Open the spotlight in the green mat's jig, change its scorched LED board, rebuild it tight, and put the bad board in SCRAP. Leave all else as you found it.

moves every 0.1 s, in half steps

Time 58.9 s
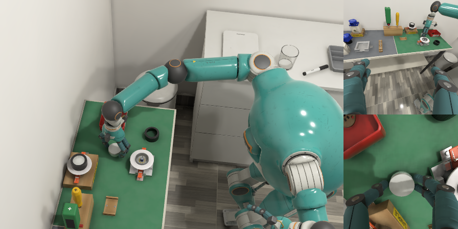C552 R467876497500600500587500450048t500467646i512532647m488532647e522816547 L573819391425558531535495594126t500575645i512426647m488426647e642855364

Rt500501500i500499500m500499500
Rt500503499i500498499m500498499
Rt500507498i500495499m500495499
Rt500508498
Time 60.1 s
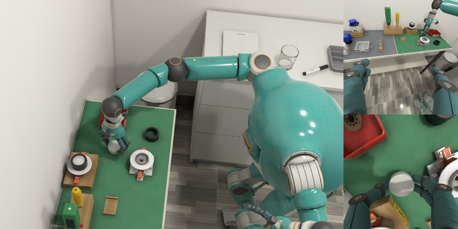C552 R467870497500600500587500450044t500469645i512530646m488530647e522814547 L573819391425558531535495594126t500575645i512426647m488426647e642855364

R519430490500484500500e499458506
R537436481500468500500
R558460472500452500500
R574486462500444500500
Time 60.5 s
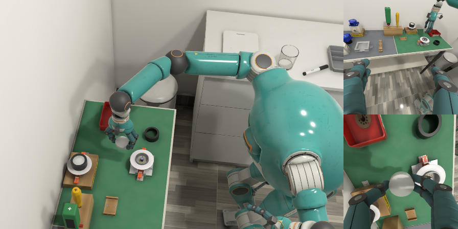C552 R476859492500600500597500476044t500469645i512530646m488530647e522807550 L573819391425558531535495594126t500575645i512426647m488426647e642855364

R580500456500442500500
R577502457500446500500
R563506466500460500500
R547508475501474498500
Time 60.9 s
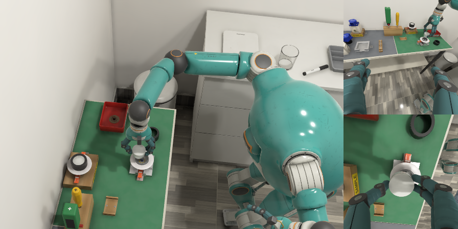C552 R491860484499600500599501511044t500469645i512530646m488530647e522809552 L573819391425558531535495594126t500575645i512426647m488426647e642855364

R524506488501488498500e501496498
R508502498
hold
hold
hold
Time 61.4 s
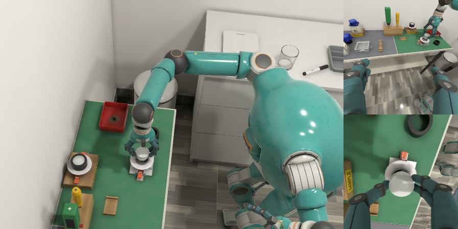C552 R494860483500600500599500514044t500469645i512530646m488530647e522808551 L573819391425558531535495594126t500575645i512426647m488426647e642855365

R498512499
R500526500
R500530500
R500524500
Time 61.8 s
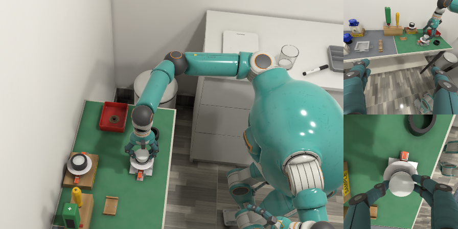C552 R494865483500600500599500513044t500469645i512530646m488530647e522811551 L573819391425558531535495594126t500575645i512426647m488426647e642855365

R500518500
R500514500t500505499i500495499m500495499
Rt500502500i500498500m500498500
R500502500t500499500i500501500m500501500
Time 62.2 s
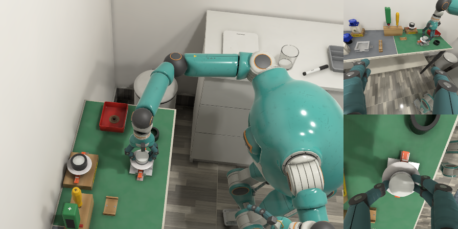C552 R494867483500600500599500514045t500468646i512531646m488531647e522812551 L573819391425558531535495594126t500575645i512426647m488426647e642855365

Rt500498500i500502500m500502500
Rt500497500i500504500m500504500
Rt500496500i500505500m500505500
Rt500494500i500505500m500505500
Rm500504500
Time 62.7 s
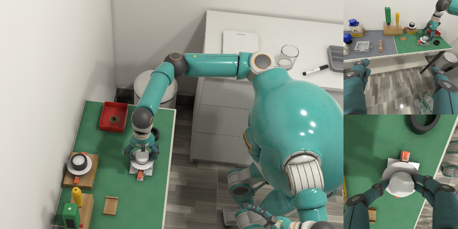C552 R494867483500600500599500514056t500463646i512536646m488536647e522812551 L573819391425558531535495594126t500575645i512426647m488426647e642855365

hold
hold
Ri500501500
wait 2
R500478500t500495500i500506500m500505500
R501454503500498500500
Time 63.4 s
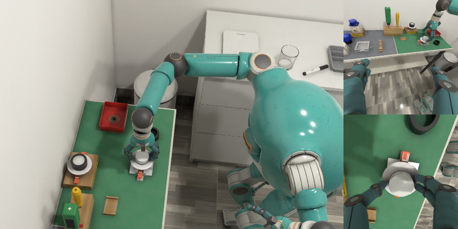C552 R494866483500600500599500514061t500460646i512539646m488539647e522812551 L573819391425558531535495594126t500575645i512426647m488426647e642855365

R504436514500490500500
R509434530500482500500m500502500
R515464558500474500500t500499500
R520500581499470502500e510498584
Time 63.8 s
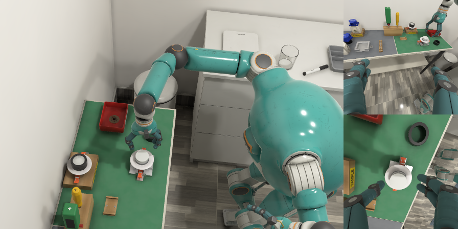C552 R495854489500600500597500526069t500456646i512543646m488542647e523806558 L573819391425558531535495594126t500575645i512426647m488426647e642855365

R524522592500468500500e516506597
R524528592500466500500
R524534587500468500500
R521536579502472501500
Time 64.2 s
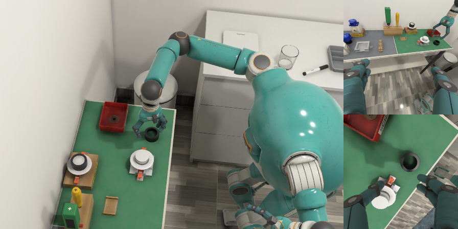C552 R501860509500600499587501549069t500456646i512543646m488542647e527809579 L573819391425558531535495594126t500575645i512426647m488426647e642855364

R513542552503482499500
R506544528501490498500
R502530510
R501510503500498500500
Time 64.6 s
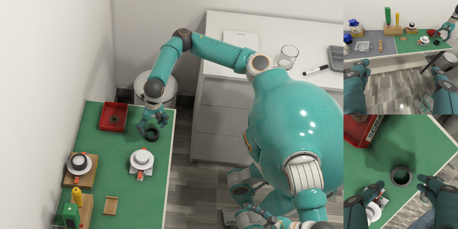C552 R503868517500600500582500557069t500456646i512543646m488542647e531812586 L573819391425558531535495594126t500575645i512426647m488426647e642855364

hold
hold
hold
R500516500
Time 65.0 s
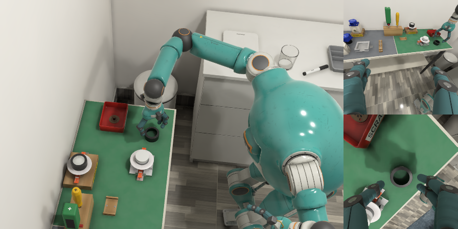C552 R503868517500600500582500557069t500456646i512543646m488542647e531812586 L573819391425558531535495594126t500575645i512426647m488426647e642855364

R499532502
R499542502
R499540502
R500530500
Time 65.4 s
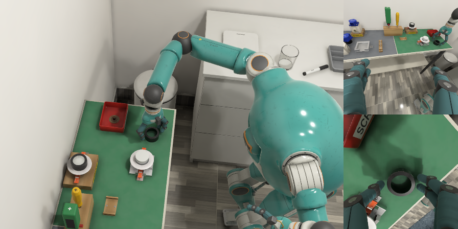C552 R503877517500600500582500557069t500456646i512543646m488542647e531816586 L573819391425558531535495594126t500575645i512426647m488426647e642855364

R500516500
hold
hold
Rt500504500i500496500m500496500
Rt500505500i500495500m500495500
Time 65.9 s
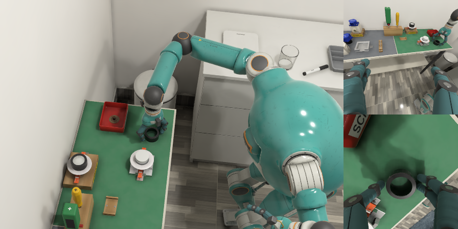C552 R503878517500600500582500557066t500458646i512541646m488541647e531817586 L573819391425558531535495594126t500575645i512426647m488426647e642855364

Rt500505500i500495500m500495500
Rt500505500i500495500m500495500
Rt500505500i500495500m500495500
Rt500501500i500499500m500499500
Rt500510498i500492499m500492499
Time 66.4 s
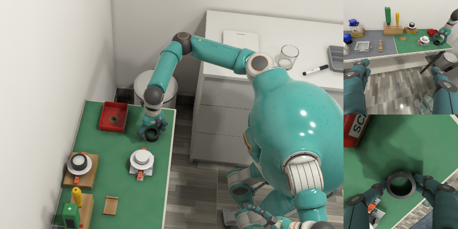C552 R503878517500600500582500557055t500463646i512536646m488536647e531817586 L573819391425558531535495594126t500575645i512426647m488426647e642855364

Rt500522494i500484497m500483496
Rt500528491i500479495m500478494
Rt500523494i500483497m500481496
Rt500520495i500485497m500484497
Rt500516497i500487498m500486498
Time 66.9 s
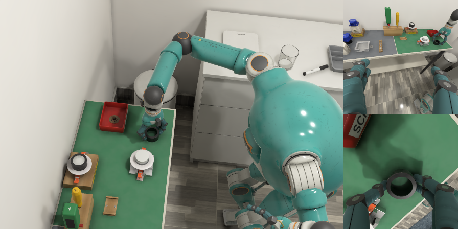C552 R503878517500600500582500557050t500466645i512534646m488534646e531817586 L573819391425558531535495594126t500575645i512426647m488426647e642855364

Rt500514497i500489498m500488498
R501498498t500512498i500491499m500490499
R501490498t500511498
R500474500i500492499e498480499
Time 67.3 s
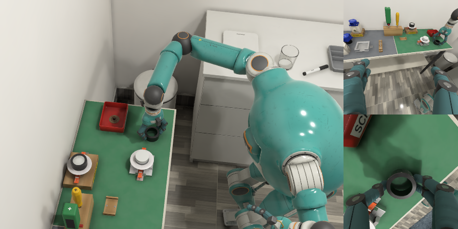C552 R503876517500600500582500557051t500466645i512534646m488534647e531817586 L573819391425558531535495594126t500575645i512426647m488426647e642855364

R500444500t500510498m500490498
R499418497
R495414479500496500500m500491499
R489428456500490500500
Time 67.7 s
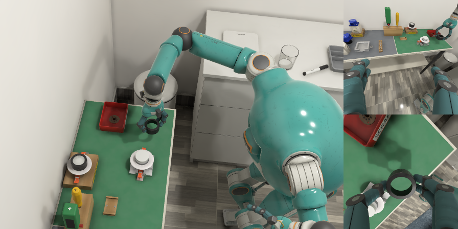C552 R502860514500600500581500559051t500465645i512534646m488534647e530810585 L573819391425558531535495594126t500575645i512426647m488426647e642855364

R480456426500486500500
R474486407501484498500
R473500397501484498500e472496395
R474504400500484500500e481492399
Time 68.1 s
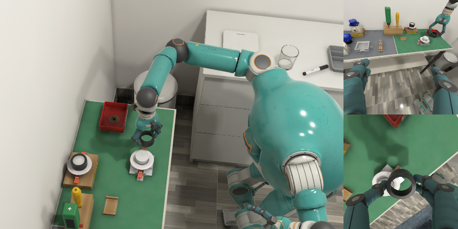C552 R497857494501600501574499568051t500465645i512534646m488534647e524808566 L573819391425558531535495594126t500575645i512426647m488426647e642855364

R478506414499488502500e490498413
R484508437499492502500
R491504466
hold
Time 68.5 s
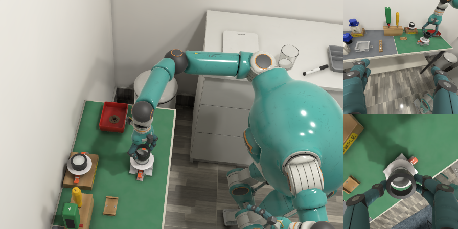C552 R494858482500600501570499572051t500465645i512534646m488534647e522807551 L573819391425558531535495594126t500575645i512426647m488426647e642855364

R500500500
hold
hold
hold
R499514502
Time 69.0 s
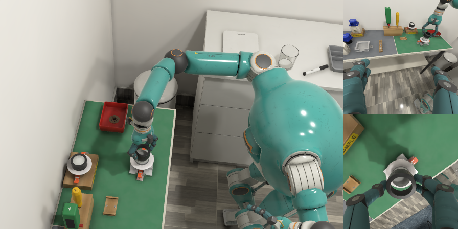C552 R494858482500600500570500571051t500465645i512534646m488534647e522808551 L573819391425558531535495594126t500575645i512426647m488426647e642855364

R497526501
R499530502
R500526500
R500522500
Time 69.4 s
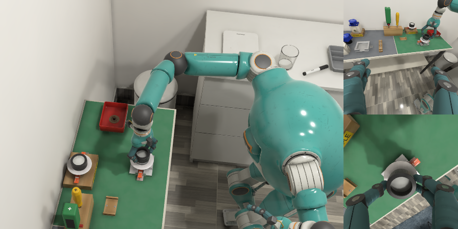C552 R493864483500600500570500571051t500465645i512534646m488534647e522811551 L573819391425558531535495594126t500575645i512426647m488426647e642855364

R500516500
R500510500
R500504500
hold
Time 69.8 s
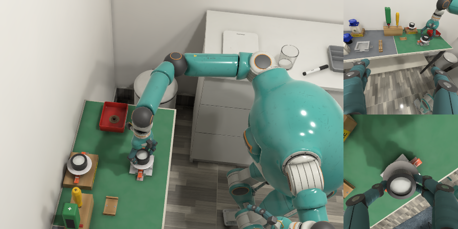C552 R494866483500600500570500572051t500465645i512534646m488534647e522812551 L573819391425558531535495594126t500575645i512426647m488426647e642855364

hold
R499502502500550500500t500509499i500493499m500491498
R499502502500598500500
R499502502500616500500e499500502
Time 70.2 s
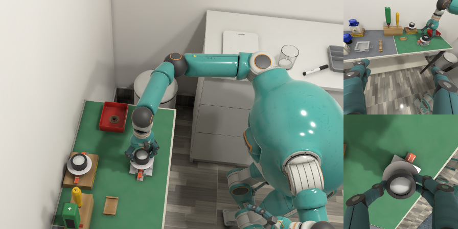C552 R494866483500600500594500533052t500465645i512533646m488534647e522813551 L573819391425558531535495594126t500575645i512426647m488426647e642855364

R499502502500618500500
R498502504500620500500
R498502504501620498500
R498502504501620498500e501498503
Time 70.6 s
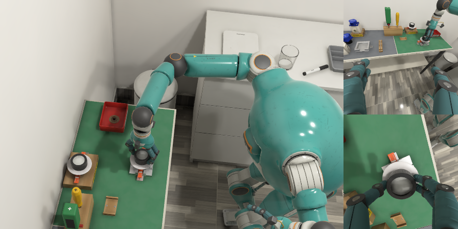C552 R494866483500600500585500447051t500465645i512534646m488534647e522813552 L573819391425558531535495594126t500575645i512426647m488426647e642855364

R498502504500618500500
R498502504500618500500
R501502503501620498500
R501502503501620498500
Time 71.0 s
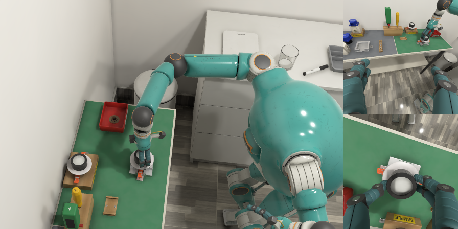C552 R494866483500600500512500401051t500466645i512534646m488535647e522814552 L573819391425558531535495594126t500575645i512426647m488426647e642855364

R499502502500618500500e501500503
R499502502500618500500
R499502502501618498500
R499502502501618498500e500502500
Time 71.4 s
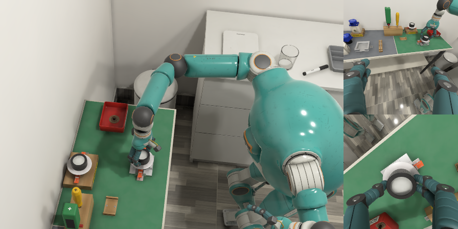C552 R494866483500600500431500427051t500466645i512534646m488535647e522814552 L573819391425558531535495594126t500575645i512426647m488426647e642855365

R501502503501620498500
R501502503501620498500
R499502502501618498500
R499502502503618499500e499500497
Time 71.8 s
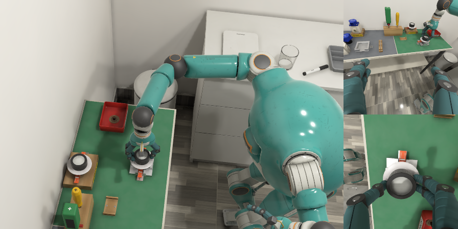C552 R494866483500600500400500497052t500465646i512534646m488534647e522815552 L573819391425558531535495594126t500575645i512426647m488426647e642855364

R499502502503618499500
R499502502500620500500
R499502502500620500500t500507499i500495499m500494499
R499502502501618498500t500502500i500499500m500498500e501504498
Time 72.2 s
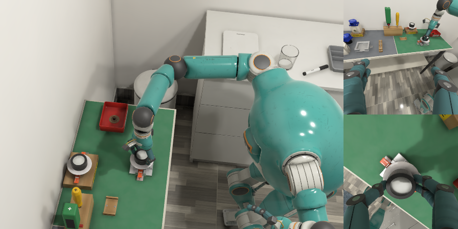C552 R494866483500600500443500582052t500464646i512533646m488534646e522816551 L573819391425558531535495594126t500575645i512426647m488426647e642855364

R499502502501610498500t500499500i500501500m500501500
R500502500500568500500t500499500i500503500m500503500
R500502500500524500500t500498500i500504500m500504500
Rt500498500i500504500m500504500
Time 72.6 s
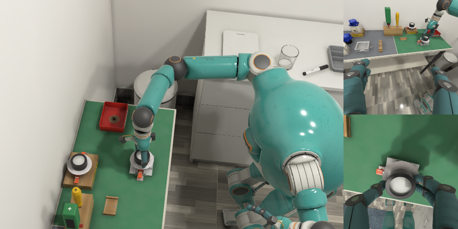C552 R494866483500600500482500598058t500462646i512536646m488537647e522817551 L573819391425558531535495594126t500575645i512426647m488426647e642855364

Rt500498500
R500500500500492500500
R500500500500450500500
R502500501500406500500e499490502
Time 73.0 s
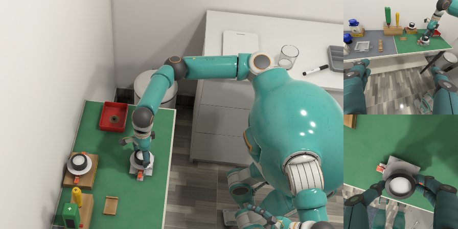C552 R494866483500600500458500591061t500460646i512538646m488538647e522817551 L573819391425558531535495594126t500575645i512426647m488426647e642855364

R502500501499386502500
R500498500499382502500
R500498500500380500500
R502500501500380500500e499492502
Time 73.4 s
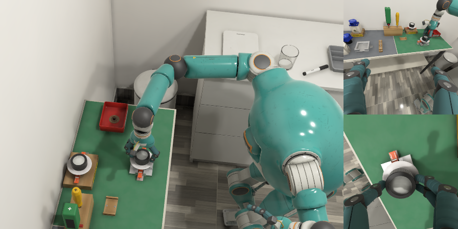C552 R494866483500600500403500525061t500460646i512538646m488539647e522816551 L573819391425558531535495594126t500575645i512426647m488426647e642855364

R502500501499380502500
R499500502499382502500
R499500502500382500500
R499500502500382500500e500494500
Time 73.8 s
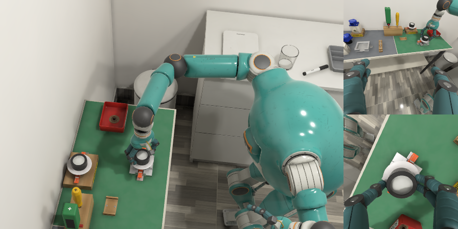C552 R494866483500600500419500441061t500460646i512538646m488539647e522815552 L573819391425558531535495594126t500575645i512426647m488426647e642855364

R500500500500382500500
R500500500499380502500
R500502500499382502500
R497500501500382500500e500492500
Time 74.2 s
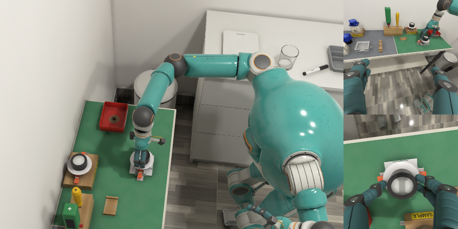C552 R494866483500600500495500400061t500460646i512538646m488539647e522814552 L573819391425558531535495594126t500575645i512426647m488426647e642855364

R497500501500382500500
R498498499499382502500
R498500499499382502500
R498500499499380502500e499494497
